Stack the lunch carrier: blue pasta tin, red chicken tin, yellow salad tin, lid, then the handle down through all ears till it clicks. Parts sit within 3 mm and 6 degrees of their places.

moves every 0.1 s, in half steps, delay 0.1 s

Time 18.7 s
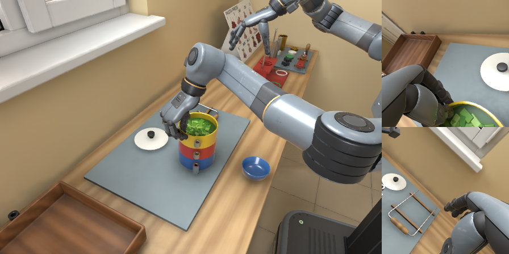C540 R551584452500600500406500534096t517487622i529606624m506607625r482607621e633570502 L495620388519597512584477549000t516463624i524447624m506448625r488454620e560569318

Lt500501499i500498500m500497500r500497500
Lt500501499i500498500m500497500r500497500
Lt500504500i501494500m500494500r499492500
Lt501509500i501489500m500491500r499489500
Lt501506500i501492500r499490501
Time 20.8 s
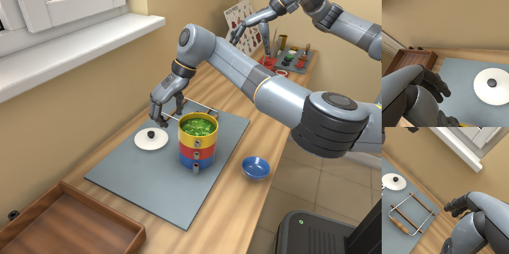C540 R551584452500600500406500534096t517487622i529606624m506607625r482607621e633570502 L484614399515599507591484538038t517481624i526426625m506426625r485426621e557569335

L447558555497526517500e501524562
L450562552497526517500e504532560
L456568547495524515500
L463572540495520513500
L476568528
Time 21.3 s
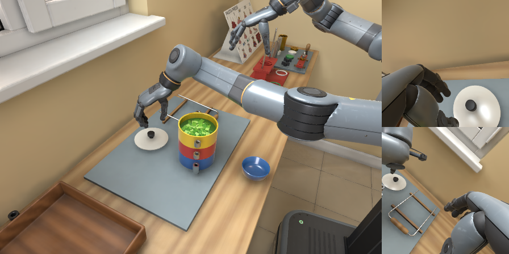C540 R551584452500600500406500534096t517487622i529606624m506607625r482607621e633570502 L471630413503600500599497516039t517481624i526426625m506426625r485425621e559578353

L488554514501504504500
L496530504
R500498497 L497510500
hold
hold
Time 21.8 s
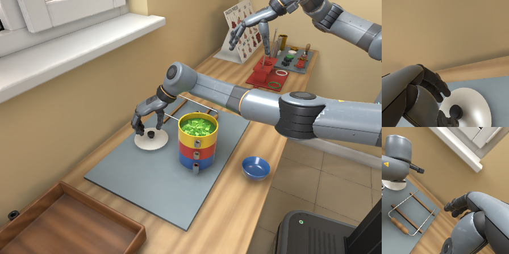C540 R551583452500600500406500534096t517487622i529606624m506607625r482607621e633570502 L468640416500600500599500513039t517481624i526426625m506426625r485425621e561583358

hold
R501500501 L501500501
hold
L500500503
hold
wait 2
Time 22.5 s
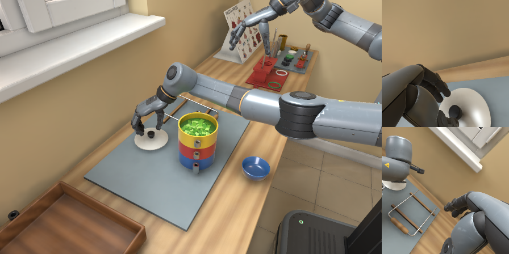C540 R551584452500600500406500534096t517487622i529606624m506607625r482607621e633570502 L468640416500600500599500513039t517481624i526426625m506426625r485425621e561583359

L500514500
L500530500t500495500i500502500m500503500r500502500
L500538500t500493500i500504500m500505500r500504500
L499530499t500493500i500504500m500505500r500504500
L500518500t500494500i500505500m500505500r500504500
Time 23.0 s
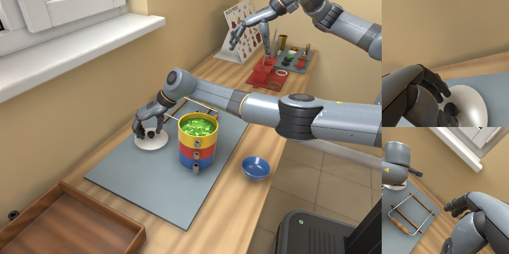C540 R551584452500600500406500534096t517487622i529606624m506607625r482607621e633570502 L468646417501600500599499513031t517476624i526428625m506429625r485428621e562587361

L500508500t500498500i500504500m500505500r500504500
L500502500t500501500i500504500m500505500r500504500
R500500497 L500500497i500504500m500505500r500504500
R499500499 Li500504500m500506500r500504500
Li500505500m500506500r500504500
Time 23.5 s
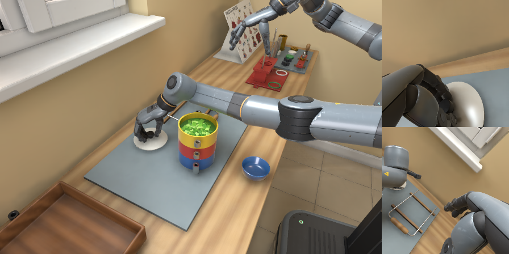C540 R551584452500600500406500534096t517487622i529606624m506607625r482607621e633570502 L468648416500600500599500513023t517475624i525434625m506436625r486434621e562588361

Li500505500m500500499r500504500
Li500505500m500499499r500504500
R501500501 L500500503t500496499i500501500m500502499r501506500
Lt501486497i500505498m500506499r501506500
L501500501t502478494i499508496m500508498
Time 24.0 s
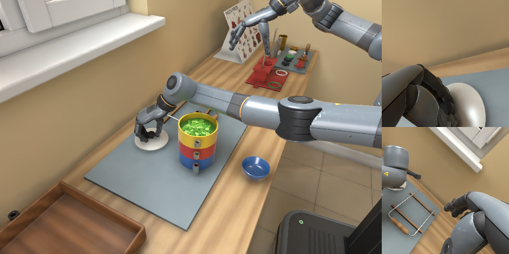C540 R551584452500600500406500534096t517487622i529606624m506607625r482607621e633570502 L468647416500600500599500513021t516476624i525438625m506438624r486441621e563588362

Li499509496
Li499510497r500501500
Lm500508497r500501500
hold
hold
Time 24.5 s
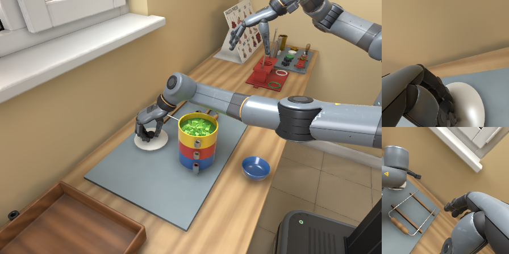C540 R551584452500600500406500534096t517487622i529606624m506607625r482607621e633570502 L468648416500600500599500513018t516473624i525439625m506439625r487445621e563588361

L499498499
hold
hold
hold
L500486500
L500470500
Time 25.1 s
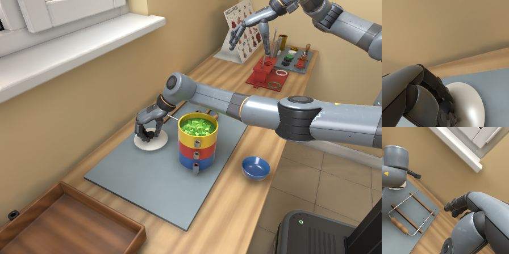C540 R551584452500600500406500534096t517487622i529606624m506607625r482607621e633570502 L468647416500600500599500513018t516473624i525439625m506439625r487445621e562587361

L501448499
L501432499500502500500t503480494
L503416497500506500500t503477493i499512496m500509496e487454471
R500500497 L504406496500510500500t503475492i499513495m500510496e485442467
L513400491500514500500t503474491i499514494m500511495e487444451
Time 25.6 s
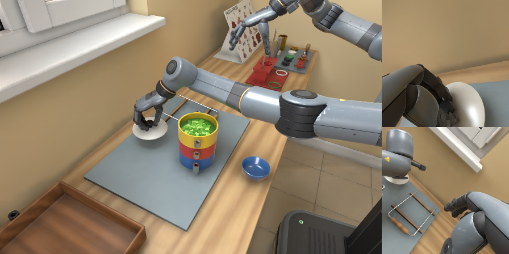C540 R551584452500600500406500534096t517487622i529606624m506607625r482607621e633570502 L468630416500600500600500510018t517473624i525439625m506439625r487445621e559577354

L525402485500518500500e488452437
L542412477500518500500i499514495e491456420
L559428469499518499500e497462409
L573450461500518497500e505466400
L582468456501518499500
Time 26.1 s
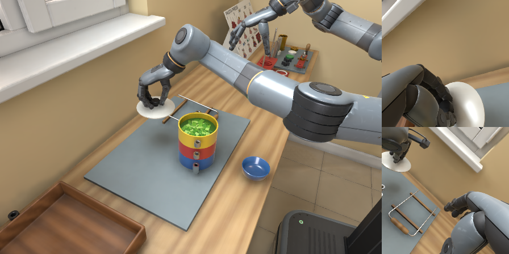C540 R551584452500600500406500534096t517487622i529606624m506607625r482607621e633570502 L481606409499600500600501492017t516472623i525439624m506439625r487445621e558565331

L588486453499518499500
L591498453500518497500
R501500501 L582506459500514497500
L572508466500508497500
L553516475
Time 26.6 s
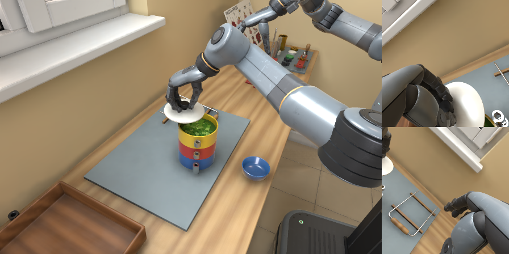C540 R551584452500600500406500534096t517487622i529606624m506607625r482607621e633570502 L501605398499600500598501479017t516472623i525439624m506439625r487445621e564563308

L533520483
L514514492
hold
hold
L501500501
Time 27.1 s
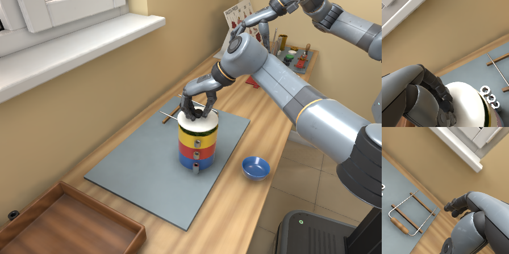C540 R551584452500600500406500534096t517487622i529606624m506607625r482607621e633570502 L507608395500600500598500479017t516472623i525439624m506439625r487445621e566564304

hold
hold
L501510501499500499500e498496504
L503518503
R500500500 L503518503
L501516501
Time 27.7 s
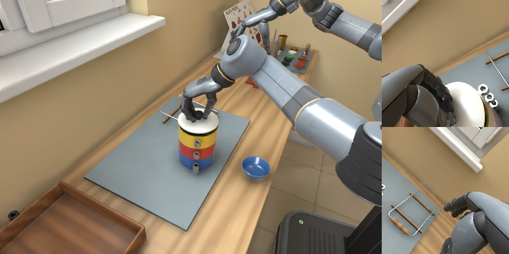C540 R551584452500600500406500534096t517487622i529606624m506607625r482607621e633570502 L508611396501600499598499479017t516472623i525439624m506439625r487445621e565564305

L500512500
L500510497t504475492m500512495
L501508499
L501510499t503481494i499510496m500509496
L500506500t501493499i500504499m500503499
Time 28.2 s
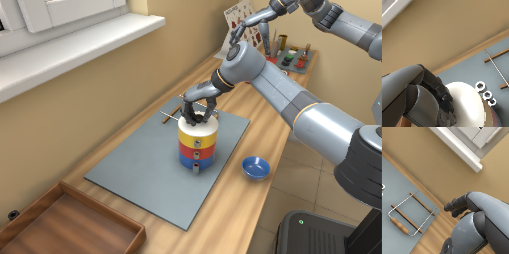C540 R551584452500600500406500534096t517487622i529606623m506607625r482607621e633570502 L508613396501600500598499479017t516472624i525439624m506439625r487445621e565565305

L500502500499500499500t500501500i500499500m500499500r500499500
Lt500501500i500499500m500499500r500498500
Lt500501500i500498500m500498500r500497500
Lt500502500i500497500m500497500r500497500
L501502501t500505499i501493500m500492500r499493500
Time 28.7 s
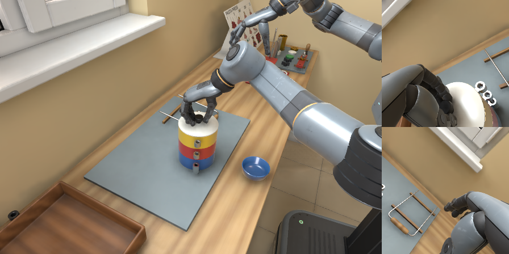C540 R551584452500600500406500534096t517487622i529606624m506607625r482607621e633570502 L508613396501600499598499479022t516475624i525437624m506436625r486442621e565565305

Lt500509499i501488500m500487499r499487500
Li501487501m500487500r499489500
Lt500502500i501488500m500490499r499489500
Li501491500m500499500
R508496509 L499488499m500503500
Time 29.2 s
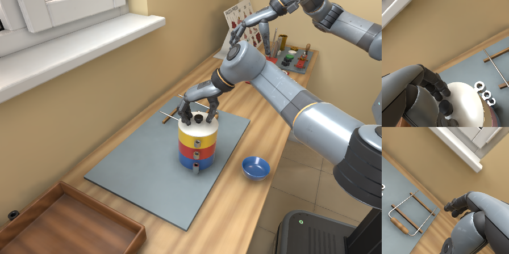C540 R551584452500600500406500534096t517487622i529606624m506607625r482607621e633570502 L508613396501600499598499479043t516482623i526423624m506422624r485427621e565565305

R521488522 L499464499i500497501
R537478539 L504448513t500495501i500505501m500503501r500504500
R552470553 L514452539500502500500i499510500m500504500
R560468561 L523478563500506503500i499510500m500505500e485488542
R560468564 L529512580501510504500
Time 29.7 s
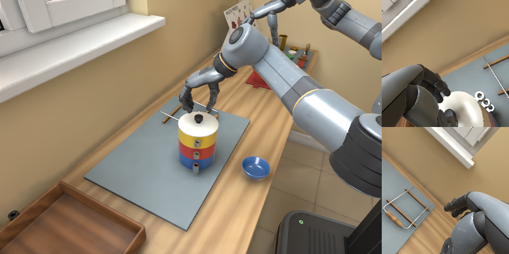C540 R563577465500600500406500534096t517487622i529606623m506607625r482607621e646568507 L511604405500600499597500476031t516477624i526429625m506429624r485430621e563562310

R553472557 L528536586501512504500t501496499i500501500m500501500
R541476544 L528548586501514504500t500499499i500501500m500501500
R525484526 L529554580504514504500
R510494510 L529558577504514504500
L526562574501516504500e490528553
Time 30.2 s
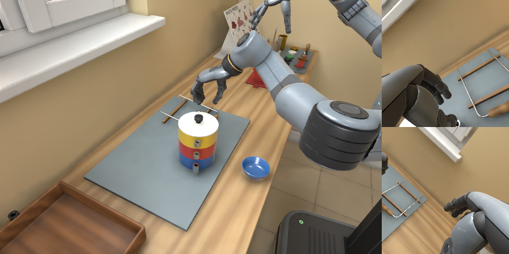C540 R571572473500600500406500534096t517487622i529606623m506607625r482607621e659565510 L518616426497600501593504465029t517475623i526430625m506431624r485430621e558569326

L523568571501516504500e493530554
L523574563504514504500e496540545
L521582552504510504500e499546540
L514580536503508503500e500544533
R501498499 L506568519e502534517
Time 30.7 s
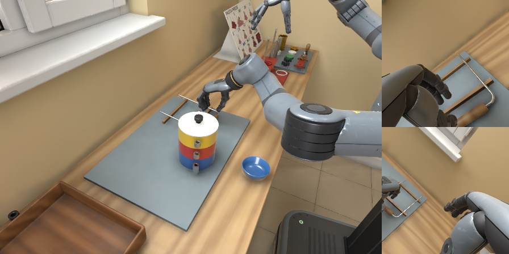C540 R571572473501600500406501534096t517487622i529606623m506607625r482607621e659565510 L524637442494600503589507454029t517476623i526431625m506431624r485430621e557579338

L501544507
L501520501
R500500500
R500500500
hold
L500508500
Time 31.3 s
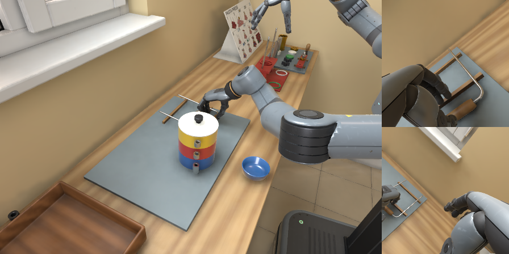C540 R571572473500600500406500534096t517487622i529606623m506607625r482607621e659565510 L524643443493600503588507454029t517476623i526431625m506431624r485430621e557582339

L500524500
L500534500t500497500i499505500m500505500r500504500
L500534500
L499526499t500497500i499506500r500504500
Lt500497500i499506499m500505500r500504500
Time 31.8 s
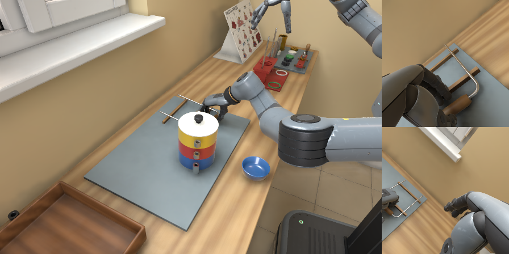C540 R571572473500600500406500534096t517487622i529606623m506607625r482607621e659565510 L524651443493600503588507454021t517473623i525435625m506435624r486434621e558586340

L501502499i499506499m500505500r500504500
Lt500497500i500505500r500504500
L500502500t500501500i500499500m500500499r500505500
Lt502483495i499508497m500504498r501506500
Lt504467486i499518492m500509496
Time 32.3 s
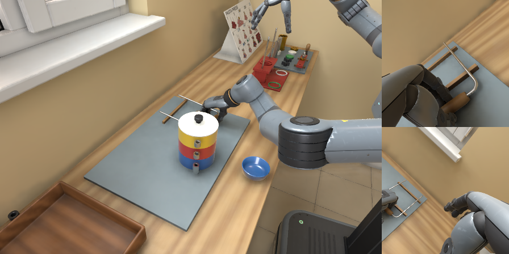C540 R571572473500600500406500534096t517487622i529606623m506607625r482607621e659565510 L524651443493600503588507454018t517472623i525439625m506438624r486439621e558587340

Lt506456477i498525488m500513494r501507498
Lt506458478r501508497
Lt506458478i498526488m500514494
hold
L499496499497502500500
L500488500491506503500m500513494
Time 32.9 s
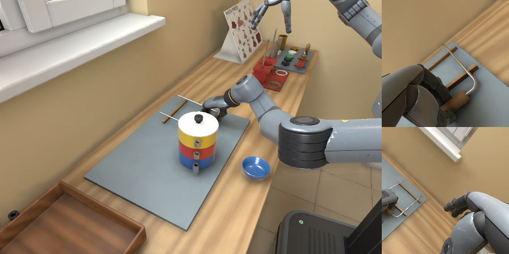C540 R571572473500600500406500534096t517487622i529606623m506607625r482607621e659565510 L524651443493600503588507453013t516469623i525440624m506440624r486441621e558586340

L500472503484512504500
L501456504477520505500e498454518
L503444506474524508500e498448524
L503438506473524509500e499448523
L504438504471524508500e503450524
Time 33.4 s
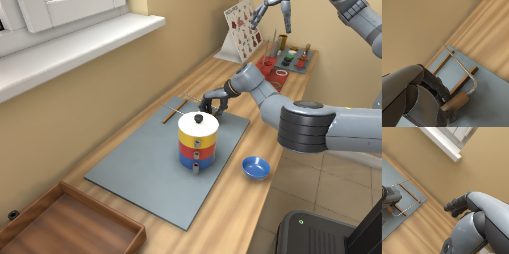C540 R571572473501600500406501534096t517487622i529606623m506607625r482607621e659565510 L524639443486598484578501437013t516469623i525440624m506440624r486441621e558575345

L503438503473524506500e505452523
L501440501473524506500e506458521
L500438503474524508500e508458520
L501440501471524508500e511458520
L501440499471524508500e511462520
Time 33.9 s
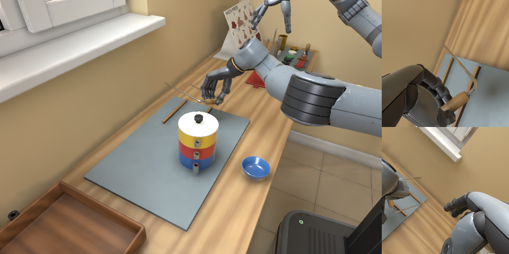C540 R571572473500600500406500534096t517487622i529606623m506607625r482607621e659565510 L524622443474589463562486423013t516469623i525440624m506440624r486441621e559563351

L502440496473524506500e511462514
L499440493474526508500
L499442490473524509500
L498442489471524508500
L498442486473524506500
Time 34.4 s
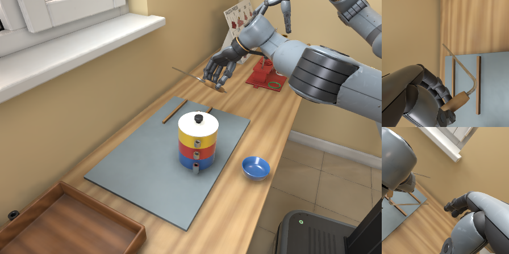C540 R571572473500600500406500534096t517487622i529606623m506607625r482607621e659565510 L524608441459577451546471416013t516469623i525440624m506440624r486441621e562554354

L499444484473524506500
L499446482474524508500
L496446479474524508500e511466495
L494448473471524508500
L495448472471522508500
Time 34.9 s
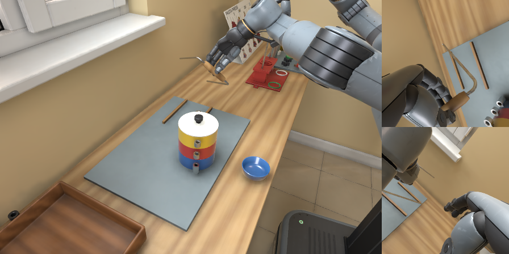C540 R571572473500600500406500534096t517487622i529606623m506607625r482607621e659565510 L522591435440558444527450418013t516469623i525440624m506440624r486441621e565545353

L495450472473524506500
L494452470473524506500
L493452466474524508500
L493454463473524509500
L490456460471524508500
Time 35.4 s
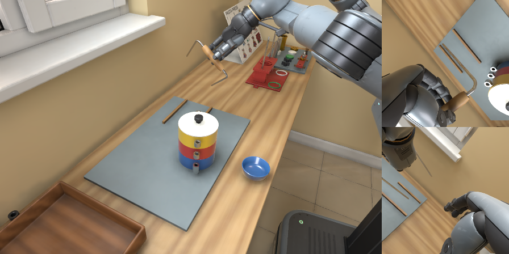C540 R571573473500600500406501534096t517487622i529606623m506607625r482607621e659565510 L520578427426541447515433427013t516469623i525440624m506440624r486441621e567539347

L490458460473522506500e509474469
L491458459473522506500t507458478r501508496
L490460457471524508500
L489462456471524508500
L489462456474524508500
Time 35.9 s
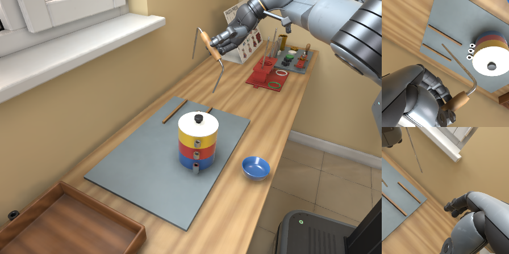C540 R571572473500600500406500534096t517487622i529606623m506607625r482607621e659565510 L516565415411520459505415447013t517469623i525440624m506440624r486441620e569534337

L490460454474524508500
L489460453473524506500
L489466450473522506500
L487472449471522508500
L486488447471524508500e516498444
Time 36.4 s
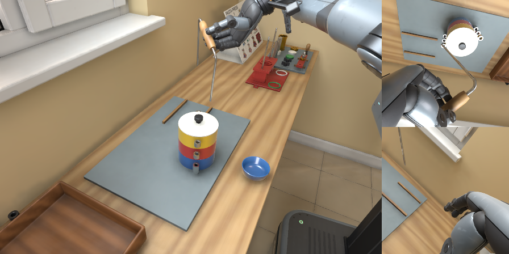C540 R571572473500600500406500534096t517487622i529606623m506607625r482607621e659565510 L513556404403507475502405467013t517469623i525440624m506440624r486441620e572532322

L486514450473524506500
L491532462474524508500
L495542477474524508500
L499538490476520506500
L499528496480514505500
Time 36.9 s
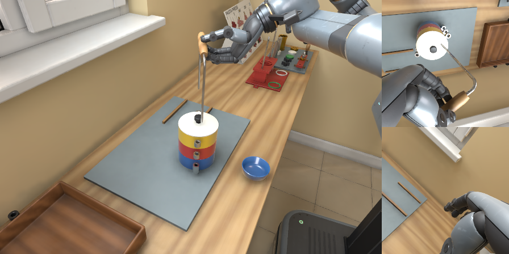C540 R571572473500600500406500534096t517487622i529606623m506607625r482607621e659565510 L510562394400496497504400492013t517469623i525440624m506440624r486442620e574535311

L500514500489510502500
hold
L501500499
hold
Lt506458478i498526487m500512495r500506498
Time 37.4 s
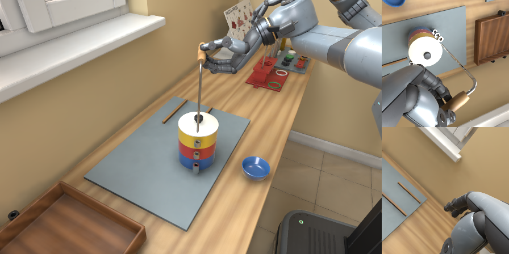C540 R571572473500600500406500534096t517487622i529606623m506607625r482607621e659565510 L510565394400495504505400499013t517469623i525440624m506440624r486442620e574536310

L500504500497500500500
L501512501496498501500
L501518501494496503500
L501522501493496501500
R500500500 L501520501494498500500
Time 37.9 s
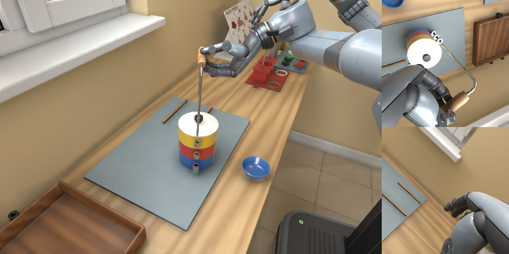C540 R571572473500600500406500534096t517487622i529606623m506607625r482607621e659565510 L510568394400494502506400504013t517469623i525440624m506440624r486441621e572537312

L501520501
L501520499
L501522499
L500524500
L500528500e497502506
